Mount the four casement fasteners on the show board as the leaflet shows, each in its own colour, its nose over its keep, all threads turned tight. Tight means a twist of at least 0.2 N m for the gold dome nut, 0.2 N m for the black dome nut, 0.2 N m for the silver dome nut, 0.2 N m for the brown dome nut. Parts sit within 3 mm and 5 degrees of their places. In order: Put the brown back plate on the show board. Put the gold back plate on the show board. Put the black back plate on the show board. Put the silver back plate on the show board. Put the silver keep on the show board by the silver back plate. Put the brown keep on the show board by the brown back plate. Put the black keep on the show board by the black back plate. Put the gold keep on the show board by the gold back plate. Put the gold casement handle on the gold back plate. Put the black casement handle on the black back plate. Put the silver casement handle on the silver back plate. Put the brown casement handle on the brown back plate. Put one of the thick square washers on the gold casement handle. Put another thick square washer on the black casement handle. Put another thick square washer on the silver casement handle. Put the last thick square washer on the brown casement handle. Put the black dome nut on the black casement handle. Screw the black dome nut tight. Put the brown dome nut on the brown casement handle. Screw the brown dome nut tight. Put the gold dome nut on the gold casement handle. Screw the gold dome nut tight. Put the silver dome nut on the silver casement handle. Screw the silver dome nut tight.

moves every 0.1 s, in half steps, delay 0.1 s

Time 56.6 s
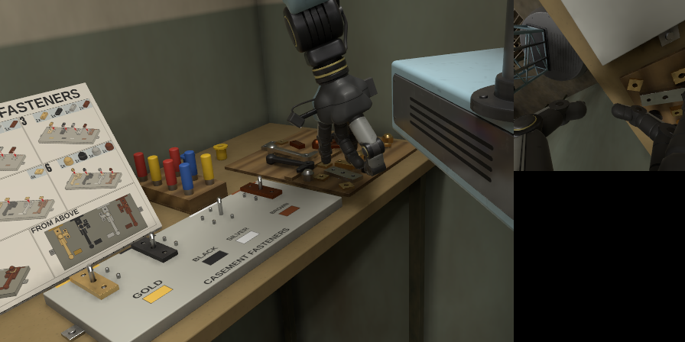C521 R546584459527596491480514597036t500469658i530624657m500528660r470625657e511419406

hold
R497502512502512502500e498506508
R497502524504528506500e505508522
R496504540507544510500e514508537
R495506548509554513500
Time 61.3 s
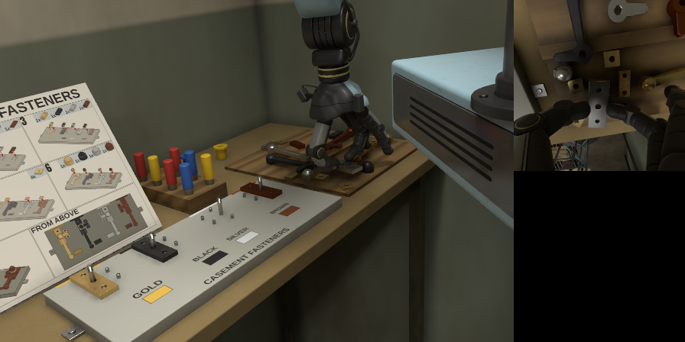C521 R540590487505600504581494559022t500475658i530605671m500520660r470604672e511429420

Ri500494503m500488494r500495503
Rt500509496i500494503m500487494r500494503
hold
Ri500496502
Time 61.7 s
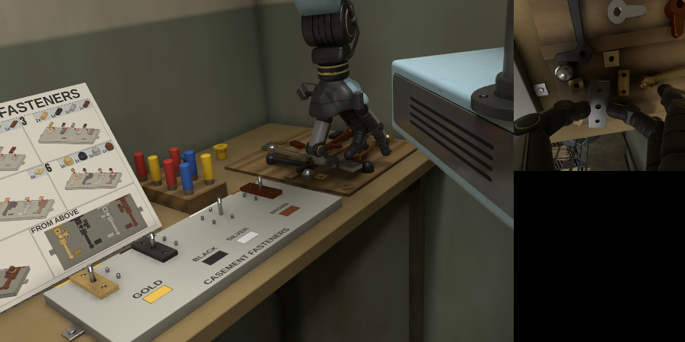C521 R540590488505600504581494559021t500475658i530598675m500520661r470598675e511429419

R500492498500494500500m500487493r500497501
R500480498500480500500
R496464496500462500500
R488452493500446500500
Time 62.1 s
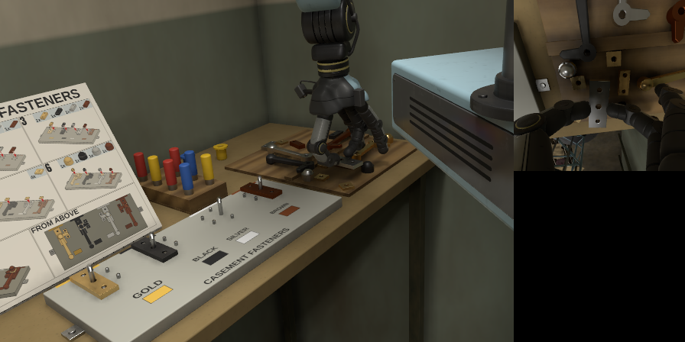C521 R540586487504600504572494569021t500475658i530596676m500520661r470595676e514425418

R477446487500432498500e532444470
R465446478500424498500e532444464
R456454471500420500500e534446466
R448464467500418500500
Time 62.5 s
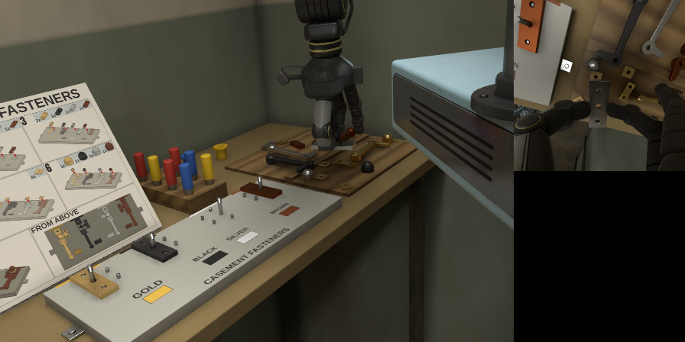C521 R533576483502600507528493596021t500475658i530596676m500520661r470595676e521413412

R444476465500418500500
R438484462500418500500
R438492462500418500500
R438496462500418500500e520482495
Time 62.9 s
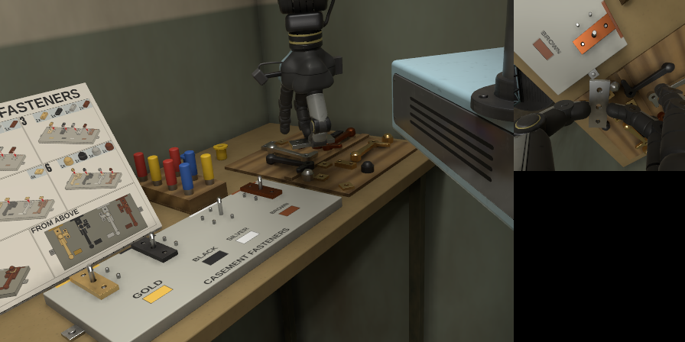C521 R521573476498600507470493595021t500475658i530596676m500520661r470595676e527406409

R438498462500418500500e518486499
R436498462500418502500e518488503
R438498462500418502500e520490507
R438498462500418502500
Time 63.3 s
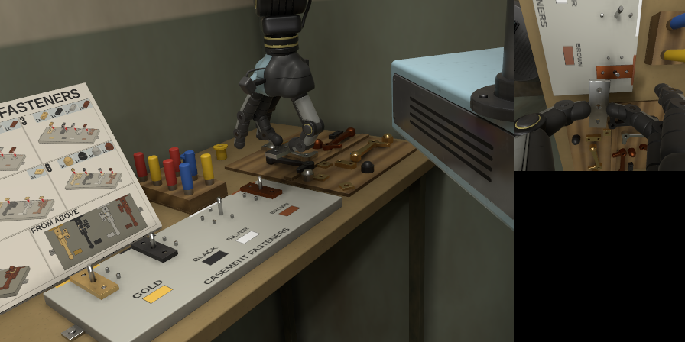C521 R508572468494600505422492562021t500475658i530596676m500520661r470595676e530403409

R438498462500418500500
R438500462500420500500
R438502462498420502500
R438504462498418502500
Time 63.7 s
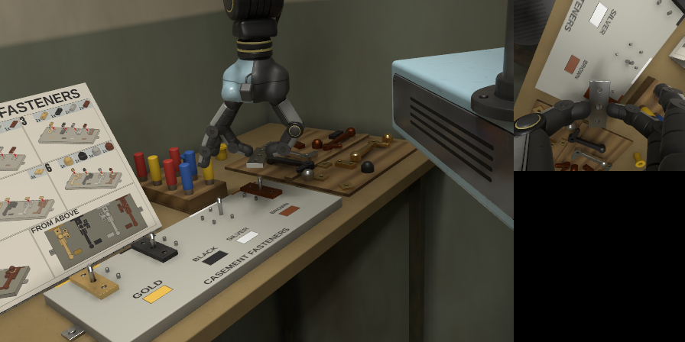C521 R495573460492600501401492508021t500475658i530596676m500520661r470595676e532403411

R438508464500418502500e495512518
R438516464500418502500e487520517
R446524467498424502500
R457530475498432502500
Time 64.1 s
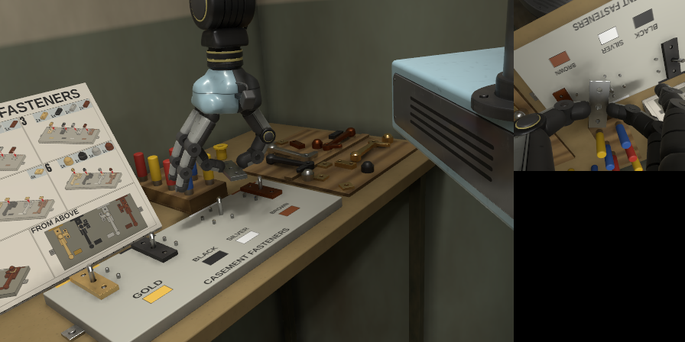C521 R483576452493600496412492453021t500475658i530596676m500520661r470595676e530407415

R471532484500444502500
R485528491500458502500
R494520496500474500500
R500510500500488500500
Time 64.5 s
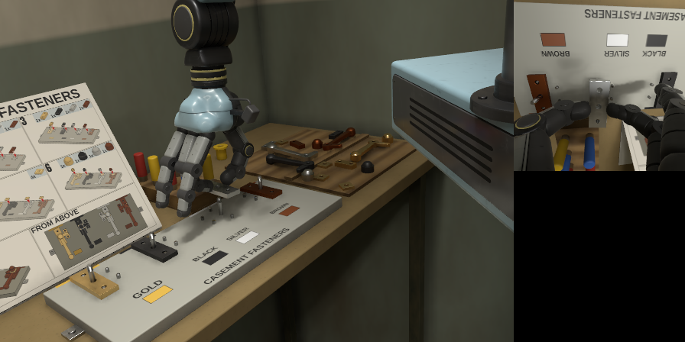C521 R478582450494600493432491427021t500475658i530596676m500520661r470595676e528412421

hold
R500500498500500502500
hold
R502498500
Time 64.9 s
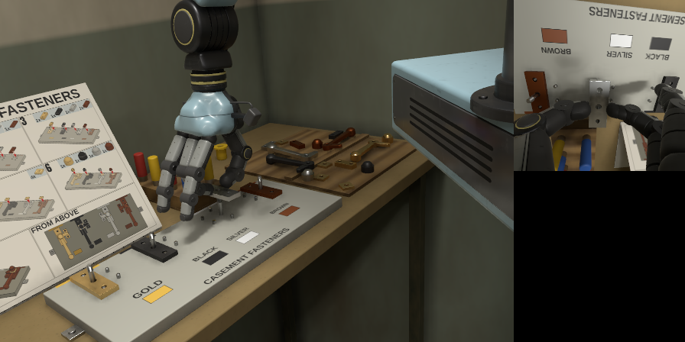C521 R478582450493600493433491426021t500475658i530596676m500520661r470595676e528412421

hold
R502500500
R502504500
R502506498498500498500
R500508500
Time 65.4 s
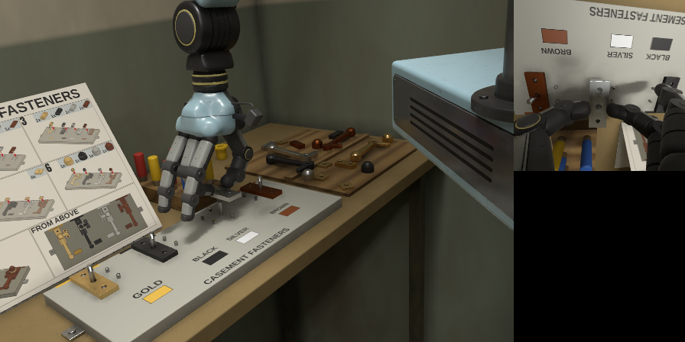C521 R479583450494600493433491426021t500475658i530596676m500520661r470595676e528413422

R500510500
R500512500
R500510500
R500510500
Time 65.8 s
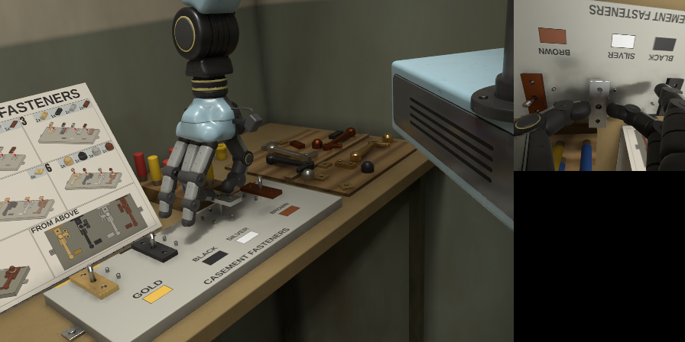C521 R479586450494600493433491426021t500475658i530596676m500520661r470595676e527415423

R502510500
R502512500
R502512500
R500510500
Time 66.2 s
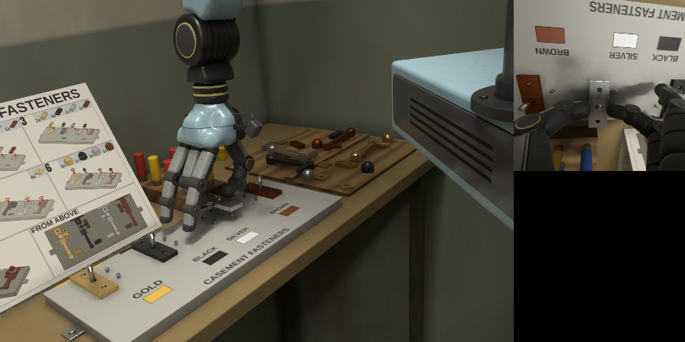C521 R479588450494600492433491426021t500475658i530596676m500520661r470595676e526417424

R500510500
R500510500
R502512500
R502510500
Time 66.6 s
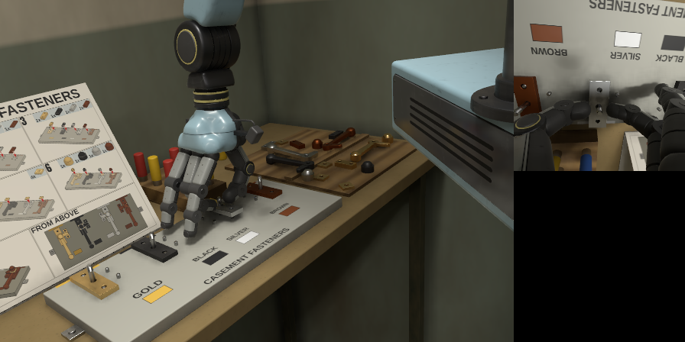C521 R479591450494600493433491426021t500475658i530596676m500520661r470595676e525418425

R502510500t500508497i500499500m500486492
R500508498
hold
hold
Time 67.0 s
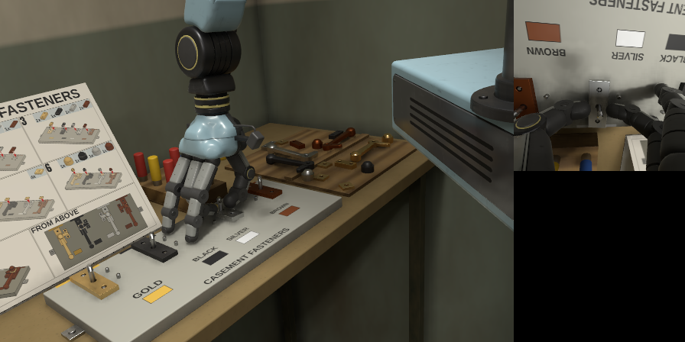C521 R479592450494600493433491426021t500475659i530594676m500520661r470595676e524420426

hold
Rt500505497m500491495
Rt500501499m500498499
Rt500499500m500501500
R502500500
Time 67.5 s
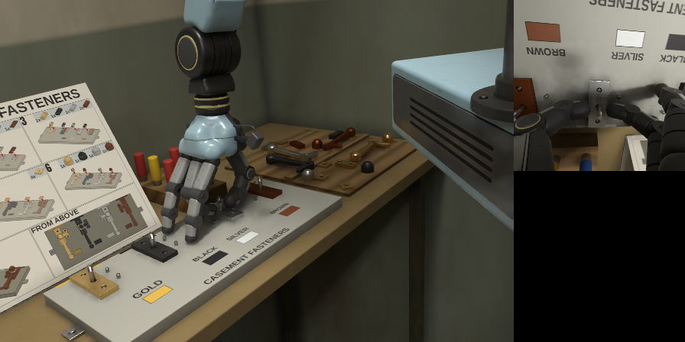C521 R479592450494600493433491426022t500475659i530594676m500520661r470595676e524420426

Rt500498500m500502500
hold
Rt500498500m500502500
hold
R500492500m500502500
R500472502t500496500i500509496m500506500r500509496
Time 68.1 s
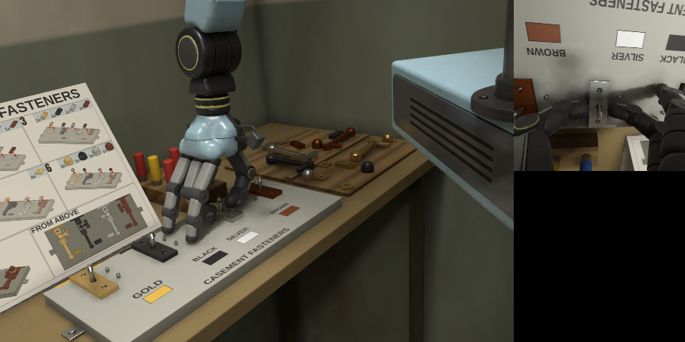C521 R479592450494600492433491426026t500473659i530594676m500523661r470595676e525419426

R502448508502500500500t500493500i500519490m500509500r500517491e516464471
R507424520t500492500i500520488m500509499r500517490
R512416541502498498500i500516489r500516489
R521422575i500512491r500514490
